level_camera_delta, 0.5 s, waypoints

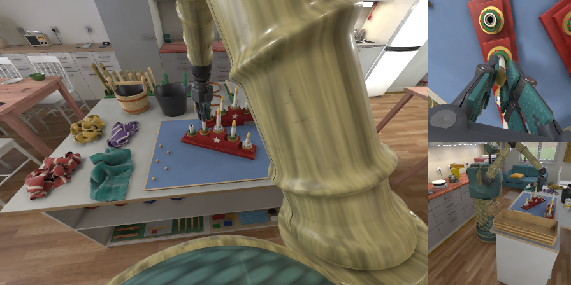R -50 411 630, 0 100 0, 74 0 67, 14. Base. Head -20 43. Camera 593, 0 68 73, 100 0 0

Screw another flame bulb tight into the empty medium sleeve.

R500500500500499500513 B500500500
